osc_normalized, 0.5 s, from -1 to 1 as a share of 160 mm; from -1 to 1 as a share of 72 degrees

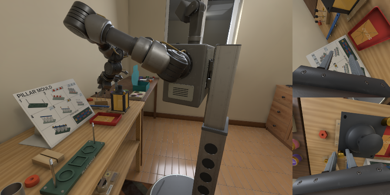R 650 -93 965, 0 -1 -100, -62 79 0, 28. L 558 171 1018, 66 -12 -74, -60 51 -61, 50. Base. Camera -134 827 1267, 46 -84 -30, -87 -49 2

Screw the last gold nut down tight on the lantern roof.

[-0.004, -0.004, -0.004, 0.000, 0.000, 0.829, 0.49, 0.000, 0.000, 0.000, 0.000, 0.000, 0.000, 0.09, 0.000, 0.000, 0.000]
